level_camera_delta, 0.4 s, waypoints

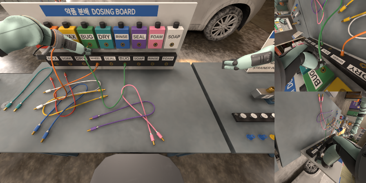R 347 253 319, 1 60 80, -95 27 -19, 0, tips 15 31 90, 16 48 92, 5 37 63. L -255 286 450, -7 61 79, -96 -26 12, 6, tips 14 -34 103, 16 -53 93, 4 -53 106. Base. Head 0 45. Camera 1328, 0 81 58, 100 0 0

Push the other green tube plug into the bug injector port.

R500500499500500500500t500500500i500500500m500500500 L502501505500500500494t503472484i500507498m500511495 B500500500
